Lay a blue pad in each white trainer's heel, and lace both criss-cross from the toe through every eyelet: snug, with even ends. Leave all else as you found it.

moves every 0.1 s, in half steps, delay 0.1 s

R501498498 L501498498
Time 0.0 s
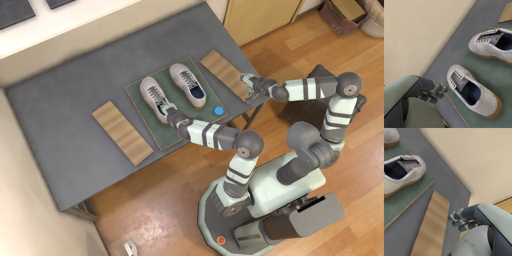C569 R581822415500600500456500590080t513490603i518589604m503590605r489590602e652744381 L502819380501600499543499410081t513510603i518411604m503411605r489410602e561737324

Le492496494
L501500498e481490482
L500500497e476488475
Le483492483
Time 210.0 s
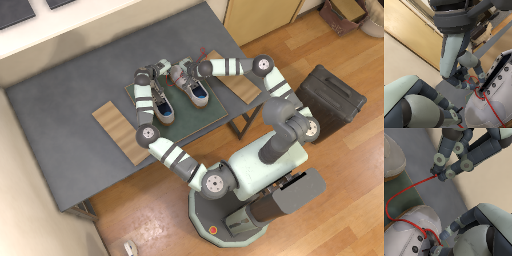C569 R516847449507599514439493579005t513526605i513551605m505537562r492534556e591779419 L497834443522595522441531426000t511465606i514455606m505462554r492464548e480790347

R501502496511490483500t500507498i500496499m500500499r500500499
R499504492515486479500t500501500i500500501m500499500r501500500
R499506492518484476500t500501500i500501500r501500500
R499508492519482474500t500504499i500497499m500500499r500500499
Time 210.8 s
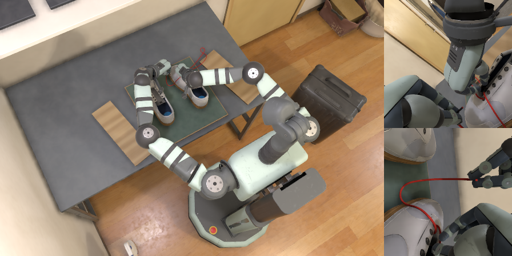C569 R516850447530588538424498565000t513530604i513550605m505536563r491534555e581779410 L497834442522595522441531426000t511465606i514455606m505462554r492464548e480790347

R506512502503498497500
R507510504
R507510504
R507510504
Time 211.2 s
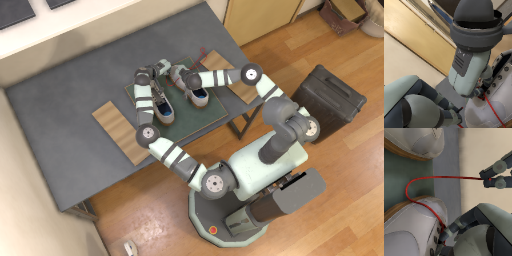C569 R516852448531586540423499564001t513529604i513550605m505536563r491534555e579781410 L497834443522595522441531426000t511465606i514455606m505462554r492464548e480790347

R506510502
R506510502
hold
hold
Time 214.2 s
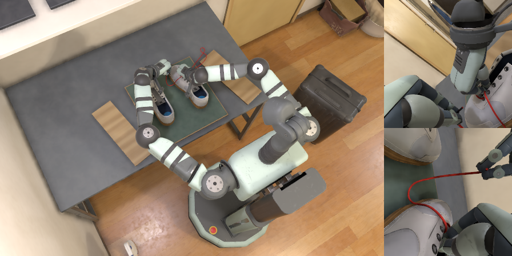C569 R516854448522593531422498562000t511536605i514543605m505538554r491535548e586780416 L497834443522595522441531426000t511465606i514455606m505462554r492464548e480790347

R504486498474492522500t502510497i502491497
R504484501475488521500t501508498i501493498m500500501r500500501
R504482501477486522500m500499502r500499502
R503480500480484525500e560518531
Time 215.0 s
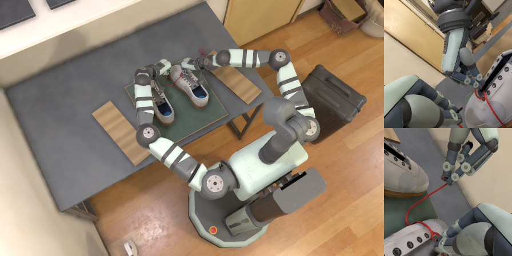C569 R516847448488599499414490549000t511536606i514543605m505537556r491535550e609782429 L497834443522595522441531426000t511465606i514455606m505462554r492464548e480790347

hold
hold
hold
R503494500497500503500 L501494496500496497500
R504488501495502506500 L499488494499492492500
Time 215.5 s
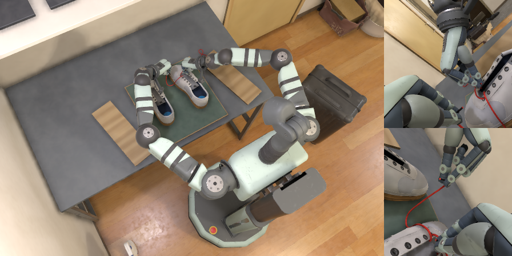C569 R516847448486599497413489549000t511536606i514543605m505537557r491535550e611783429 L497834443522595522441531426000t511465606i514455606m505462554r492464548e480790347

R506480505492508509500 L498478493500484484500
R506470508489510514500 L496472492501478477500
R510462513486512517500 L492466491502476473500
R510458513483514520500 L490464490500474472500
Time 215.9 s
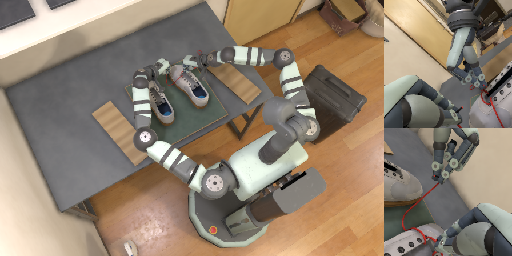C569 R516843449479598493416486553000t511536606i514543605m505537557r491535550e615783430 L496831442529593524452536420000t511465606i514455606m505462554r492464548e477792343

R510458513483516520500 L493464489500474472500e485528472
R510458513483516520500 L493464489500474472500
R510452513483514520500 L493464489502474473500
R511448512482514522500 L492462491502474473500
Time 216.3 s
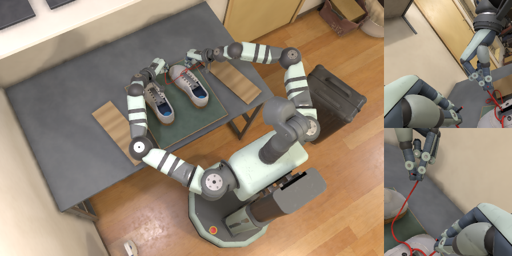C569 R518835452465592485425482563000t511536606i514543605m505537557r491535550e622784432 L494823440543585530475543413000t511465606i514455606m505462554r492464548e473797336

R512442507483514520500 L495462491500474472500
R511436506483514520500e524502502 L495462491500474472500
R509430505482514522500e523500501 L496460492501474470500
R509430502481516520500e518498500 L499458492503474471500
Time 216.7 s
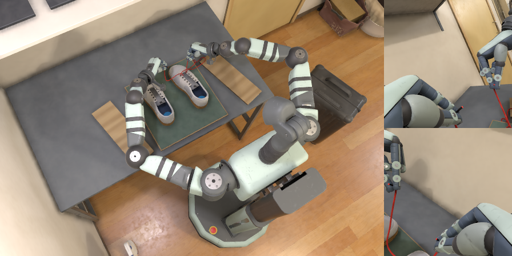C569 R519822454450584478435480573000t511536606i514543605m505537557r491535550e629783432 L493815439553576539501545411000t511465606i514455606m505462554r492464548e470800329

R510426503482516519500 L502456494502474473500
R510426503483514520500 L504452495500474472500
R510426503483514520500 L505450497500474472500
R509426502483514520500 L510448498500472472500
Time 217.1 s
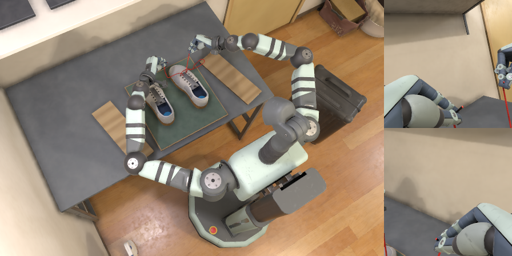C569 R520808454436572474446481582000t511536606i514543605m505537557r491535550e633782432 L493806438559564549526543413000t511465606i514455606m505462554r492464548e469802324

R509426502483516520500 L511444499502474473500
R510428500483516520500 L514440501502474473500
R510428500482514522500 L520432504500474472500e505488519
R509428502483514520500e503496500 L526428506500474472500e506484531
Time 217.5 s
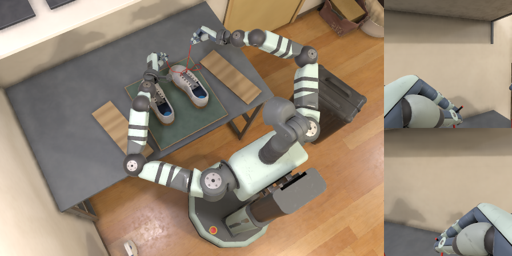C569 R521792455423559474458485589000t511536606i514543605m505537557r491535550e636779431 L495794439560552561550535421000t511465606i514455606m505462554r492464548e469801323

R510428503483514520500 L526428509502474473500
R509428502483516520500 L526426509502474473500
R509426502482516522500 L526424506502474473500
R508428499483514520500 L527424504502474473500
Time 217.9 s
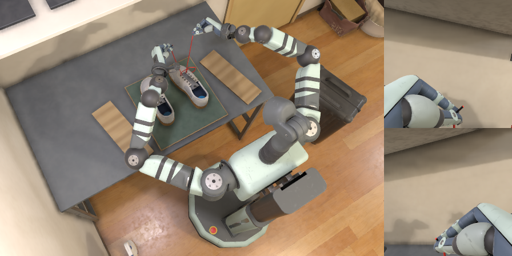C569 R523777456413543476469491595000t511536606i514543605m505537557r491535550e638777430 L500780441558540572570522432000t511465606i514455606m505462554r492464548e470796329

R508430499485514518500 L528424507502474473500e523436538
R507436501486512517500 L526426509500474474500e531432544
R506446499491508511500 L520432504499478479500
R504460498496504505500 L514444501500486484500
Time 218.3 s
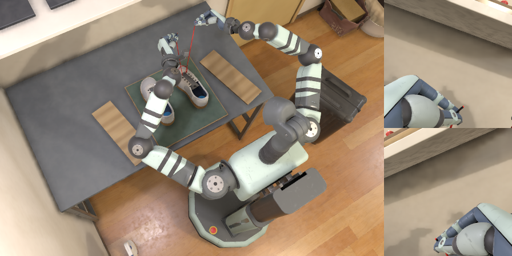C569 R524762457406529481479498598000t511536606i514543605m505537557r491535550e637773429 L505764443550529581584507446000t511465606i514455606m505462554r492464548e475784337

R501470498 L506456499
R501478498 L500470497500498497500
L498484496
hold
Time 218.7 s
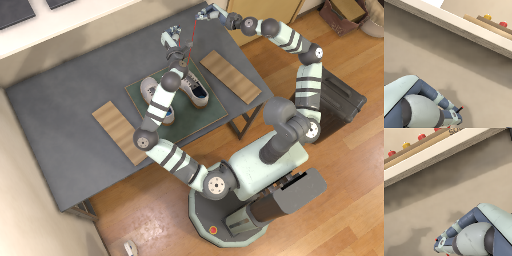C569 R524756457405526482481500598000t511536606i514543605m505537557r491535550e636770428 L506755443547526584587501451000t511465606i514455606m505462554r492464548e479776341

hold
hold
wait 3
R501492498 L501494498
R501486498 L501488498
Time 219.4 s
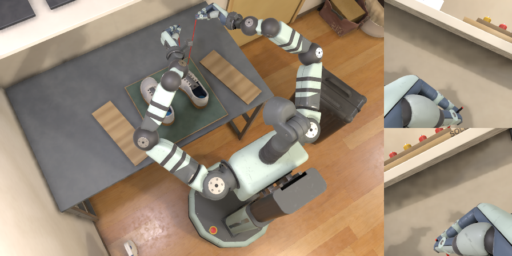C569 R524755457405527482481500598000t511536606i514543605m505537557r491535550e636770428 L506754443547526584587500451000t511465606i514455606m505462554r492464548e479776341

R501482496 L503484497
R501484496 L501484496
hold
hold
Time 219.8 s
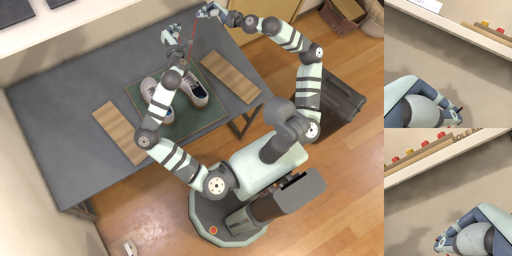C569 R524753457405527482481500598000t511536606i514543605m505537557r491535550e635768427 L506752443547526584587500451000t511465606i514455606m505462554r492464548e480774341

R501498498
R501498498499500502500
hold
hold
hold
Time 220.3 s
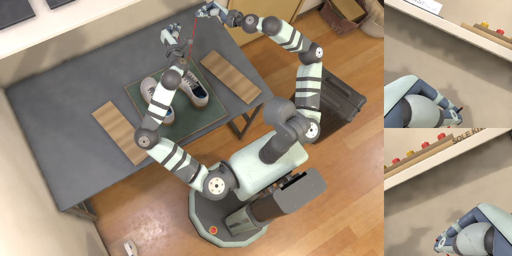C569 R524752457405526482481500598000t511536606i514543605m505537557r491535550e635768427 L506751443547526584587500451000t511465606i514455606m505462554r492464548e480774341

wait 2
R501492498 L501492498
R501488498 L501486498
R501488496 L503488497
hold
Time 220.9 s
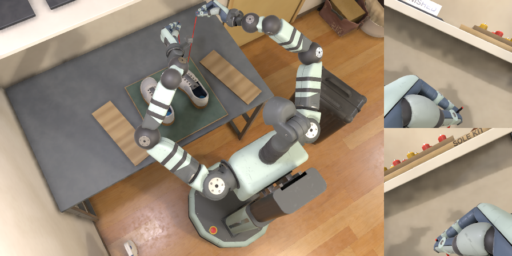C569 R524751457405526482481500598000t511535606i514543605m505537557r491535550e635767427 L506750443547526584587500451000t511465606i514455606m505462554r492464548e481773341

hold
hold
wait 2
R498502512 L501502496
R490506531 L501504496
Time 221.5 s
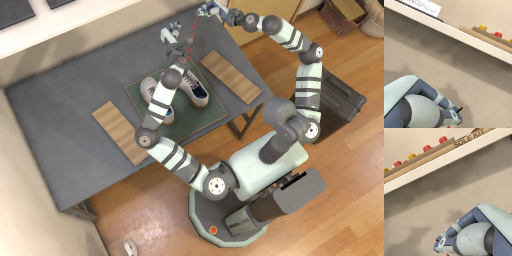C569 R524751457405526482481500598000t511535606i514543605m505537557r491535550e635767427 L506750443547526584587500451000t511465606i514455606m505462554r492464548e481773341

R480512559 L501508498
R472518581 L501508498
R471524595500506500500e435514503 L500508497
R472530599500512500500 L500506497
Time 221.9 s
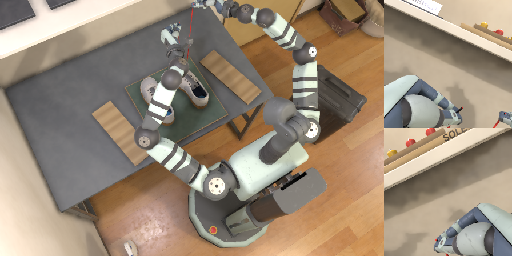C569 R520754471405526482481500598000t511535606i514543605m505537557r491535550e629768427 L506751443547526584587500451000t511465606i514455606m505462554r492464548e480774341

R479536594500522500500
R487540591502532501500t502509497i501493497 L503500497
R495548584503534500500i502492497
R499558577503532500500
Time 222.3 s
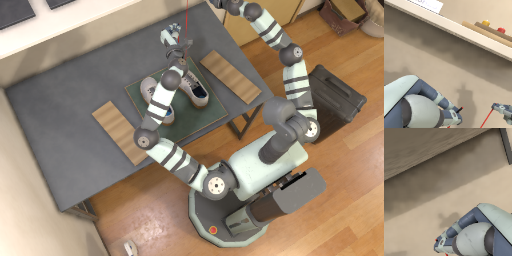C569 R515762492403526498498500600000t511535606i514542605m505537557r491535550e617770427 L506752443547526584587500451000t511465606i514455606m505462554r492464548e480774341

R503572547505510497500t502511497i502492497
R507588514507488495500i500493497
R516588487509472495500t501511497
R517582473509464495500
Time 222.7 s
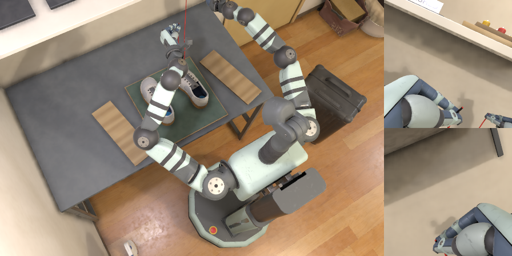C569 R516778500404529502500496600000t511534606i515541605m505537557r491535550e614778429 L506752443547526584587500451000t511465606i514455606m505462554r492464548e480774341

R517576470511462493500
R519578471512462492500
R527578480513466490500
R539578491515466489500
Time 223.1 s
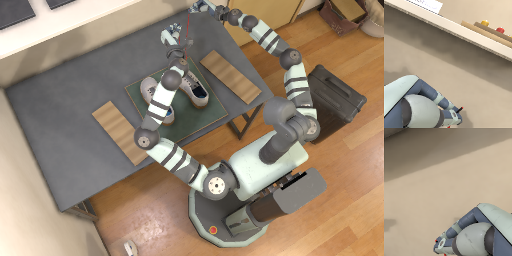C569 R519792495408534482477490597000t511534606i514541605m505537557r491535550e622786432 L506752443547526584587500451000t511465606i514455606m505462554r492464548e480774341

R553576505521470487500
R564574514524474486500
R567568516526476485500
R567566514527476483500
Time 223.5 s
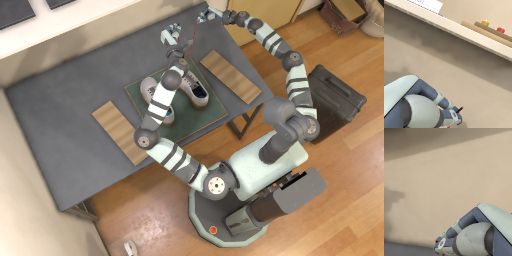C569 R529809495417546468456480587000t511534606i514541605m505537557r491535550e627792433 L506752443547526584587500451000t511465606i514455606m505462554r492464548e480774341

R562558507528478482500
R558556502525478482500
R556552495527478480500
R553550489527478480500
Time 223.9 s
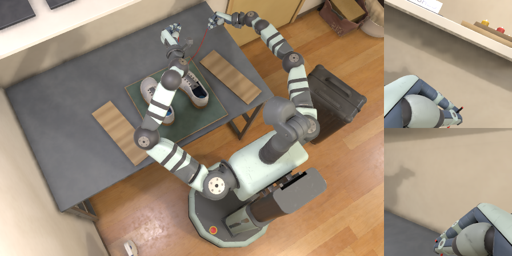C569 R544825498431564466437471572000t511534606i514541605m505537557r491535550e628795433 L506752443547526584587500451000t511465606i514455606m505462554r492464548e480774341

R550546487525476482500
R548546485525476482500
R542544483525474482500
R538542479524474484500
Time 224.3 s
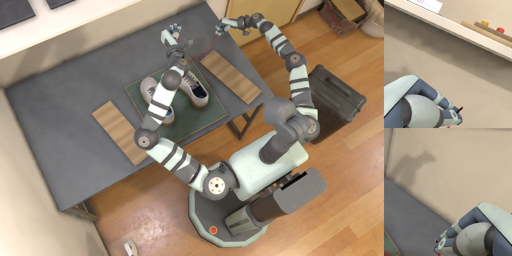C569 R555835496446578469423468555000t511534606i514541605m505537557r491535550e631795433 L506752443547526584587500451000t511465606i514455606m505462554r492464548e480774341

R531538479521472484500
R529538477520470485500
R522534477521470487500
R522534474521470487500
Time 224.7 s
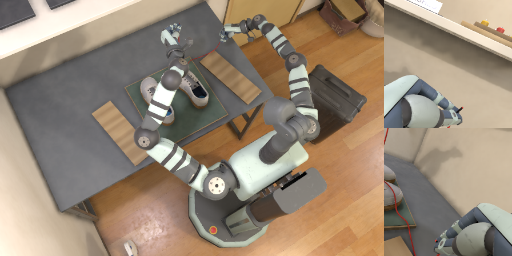C569 R562844492461588472410470532000t511534606i514541605m505537557r491535550e632795433 L506752443547526584587500451000t511465606i514455606m505462554r492464548e480774341

R517532473519468487500
R517532473519468487500
R516534472519468487500
R516532472519468487500
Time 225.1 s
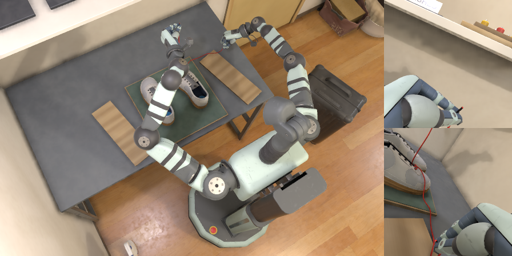C569 R566852488475595478403476507000t511534606i514541605m505537557r491535550e630795433 L506752443547526584587500451000t511465606i514455606m505462554r492464548e480774341

R516532472517468488500
R514530473519468487500
R517532473519468487500
R517532473519468487500
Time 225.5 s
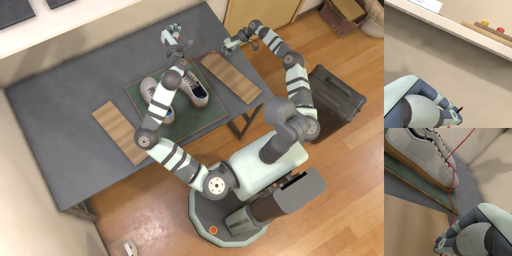C569 R569859483488598487403486482000t511534606i514541605m505537557r491535550e628794433 L506752443547526584587500451000t511465606i514455606m505462554r492464548e480774341

R516532472517468488500
R513530475517470488500
R511522480512478492500
R509512486508486494500
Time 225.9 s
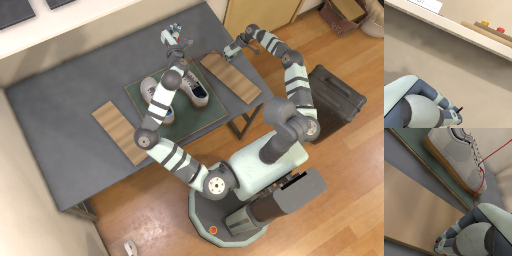C569 R573866478498600498408498460000t511534606i514541605m505537557r491535550e626791433 L506752443547526584587500451000t511465606i514455606m505462554r492464548e480774341

R506504492
hold
R501498496500500500500
hold
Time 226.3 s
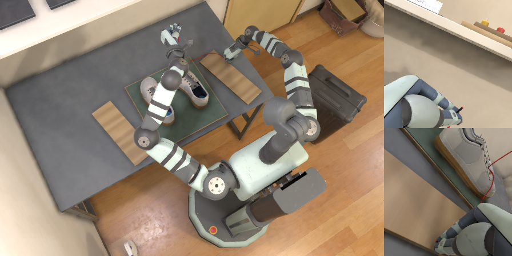C569 R574867477500600500410500457000t511534606i514541605m505537557r491535550e625789433 L506752443547526584587500451000t511465606i514455606m505462554r492464548e480774341

hold
hold
R498498496
L498498496
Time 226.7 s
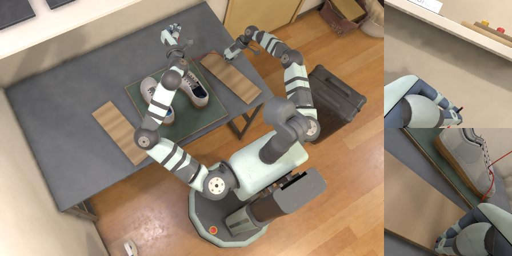C569 R574867477500600500410500456000t511534606i514541605m505537557r491535550e625789433 L506752443547526584587500451000t511465606i514455606m505462554r492464548e480774341

hold
hold
hold
R500498484
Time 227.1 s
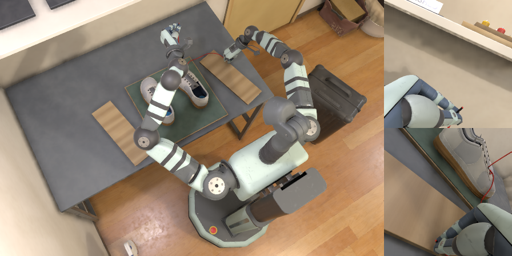C569 R573867477500600500410500457000t511534606i514541605m505537557r491535550e625789433 L506752443547526584587500451000t511465606i514455606m505462554r492464548e480774341

R500500474
R500498469
R500498472
R500498482
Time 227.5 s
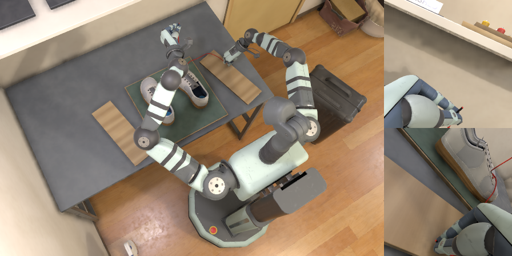C569 R573868473500600500410500456000t511534606i514541605m505537557r491535550e626785432 L506752443547526584587500451000t511465606i514455606m505462554r492464548e480774341

hold
hold
hold
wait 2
Ri501494498
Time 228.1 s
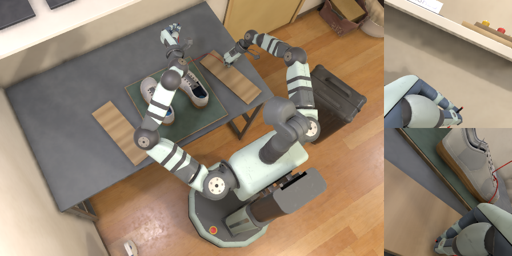C569 R573868472500600500410500457000t511534606i514541605m505537557r491535550e627783432 L506752443547526584587500451000t511465606i514455606m505462554r492464548e480774341

Rt502506498i500498499m500500502r500500501
Rt502497499i499507500m500500504r500499503
Rt502491499i498514501m500500505r500499504
Rt502490499i498514500r500499504
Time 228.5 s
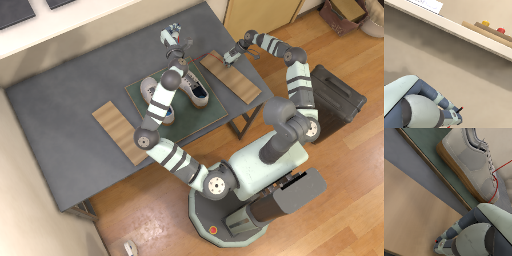C569 R573868472500600500410500457000t511534606i514541605m505537559r491534552e627784432 L506752443547526584587500451000t511465606i514455606m505462554r492464548e480774341

Rt502491499i499511500
Rt500496500i499504500
Rt500499500i500501500
R501496496i500499500
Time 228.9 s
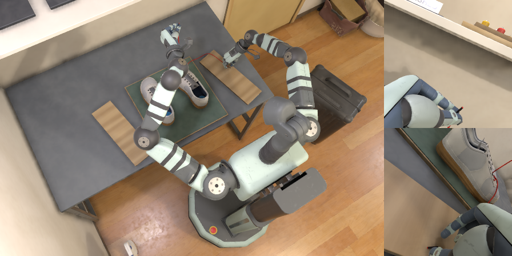C569 R573868471500600500410500457010t513524604i513555605m505537562r491533555e627784432 L506752443547526584587500451000t511465606i514455606m505462554r492464548e480774341

R501482496
R500464497
R494438495495504503500
R485420493488510508500
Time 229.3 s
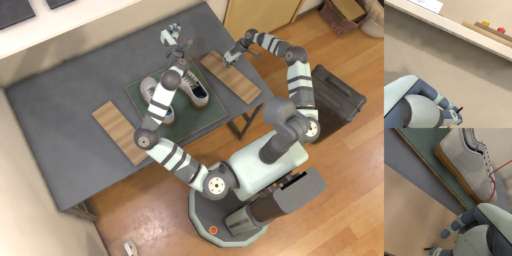C569 R573864471500600500410500457009t513524605i513554605m505537562r491533555e627781431 L506752443547526584587500451000t511465606i514455606m505462554r492464548e480774341

R478422492480518512500
R472436490473522514500
R472450490472522515500
R469456490470522517500
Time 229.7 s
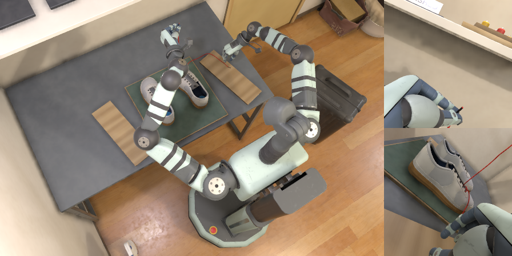C569 R568850470492599487406488468009t513524605i513554605m505537562r491533555e632778431 L506752443547526584587500451000t511465606i514455606m505462554r492464548e480774341

R469458487472524515500
R471460489472524515500
R469456487473524517500
R470460486472522515500
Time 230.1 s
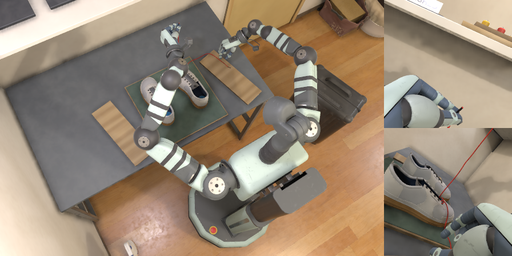C569 R561840468477593470405473488009t513524605i513554605m505537562r491533555e637781431 L506752443547526584587500451000t511465606i514455606m505462554r492464548e480774341

R469458487472522515500
R471460489472524515500
R469460487473524517500
R470458486473524517500
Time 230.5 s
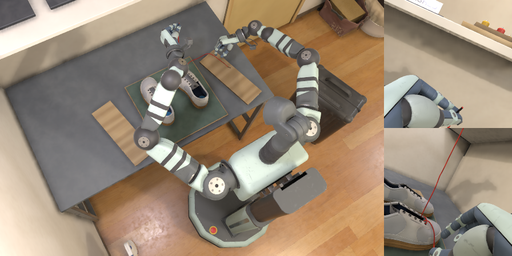C569 R554832465462582457408462510009t513524605i513554605m505537562r491533555e641785431 L506752443547526584587500451000t511465606i514455606m505462554r492464548e480774341

R470456486470522517500
R470456486470522517500
R472456484472524515500
R470452483472524515500
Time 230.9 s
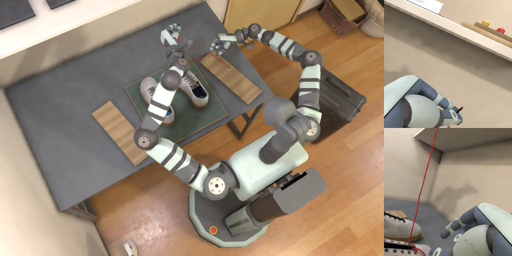C569 R548823463445566449416456533009t513524605i513554605m505537562r491533555e646788431 L506752443547526584587500451000t511465606i514455606m505462554r492464548e480774341

R470450483473524517500
R471450481472524515500
R471448481472524515500
R470446480472522515500
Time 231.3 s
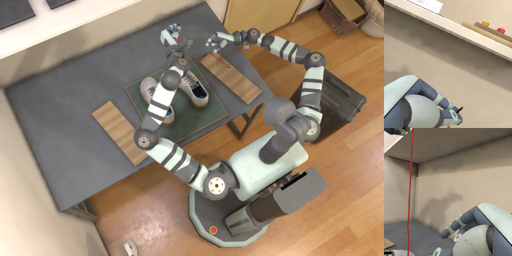C569 R541812460430549448429456555009t513524605i513554605m505537562r491533555e650789430 L506752443547526584587500451000t511465606i514455606m505462554r492464548e480774341

R471444479472522515500e506508499
R471442479473524517500
R472440477473524517500
R472436477472524515500
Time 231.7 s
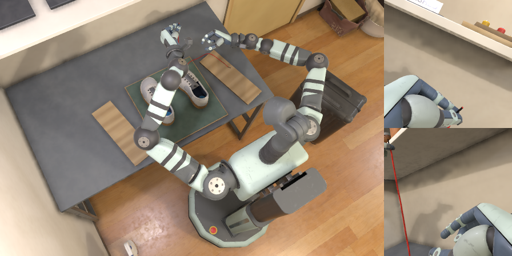C569 R535802457418532452442461572009t513524605i513554605m505537562r491533555e652789430 L506752443547526584587500451000t511465606i514455606m505462554r492464548e480774341

R471434476472522515500
R471436476473522514500
R469436475472524515500
R471436476473524517500
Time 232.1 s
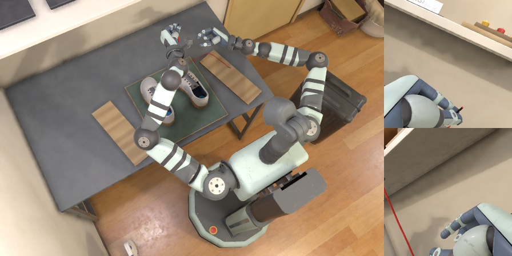C569 R528787452408511463461474588009t513524605i513554605m505537562r491533555e650787430 L506752443547526584587500451000t511465606i514455606m505462554r492464548e480774341

R471436476473524517500
R471436476472524515500
R466436475473522514500e449472502
R464442475477520512500
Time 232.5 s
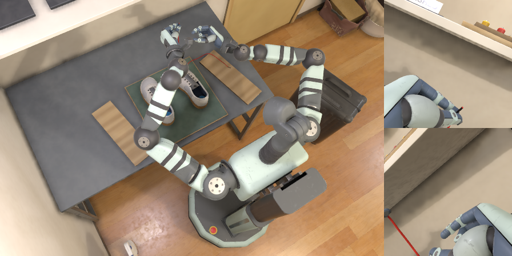C569 R522773449402494479479489597009t513524605i513554605m505537562r491533555e644781430 L506752443547526584587500451000t511465606i514455606m505462554r492464548e480774341

R464462483485514509500
R466480490
R480494496
R494498498
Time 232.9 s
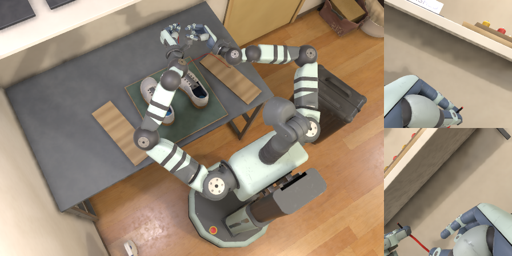C569 R514765446402486489489500599009t513524605i513554605m505537562r491533555e634777430 L506752443547526584587500451000t511465606i514455606m505462554r492464548e480774341

hold
hold
hold
hold
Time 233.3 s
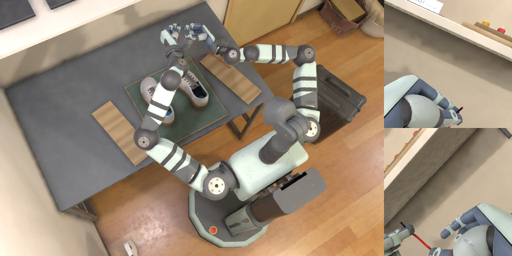C569 R513765446401486489489500599009t513524605i513554605m505537562r491533555e633777430 L506752443547526584587500451000t511465606i514455606m505462554r492464548e480774341

hold
R503498500
hold
hold
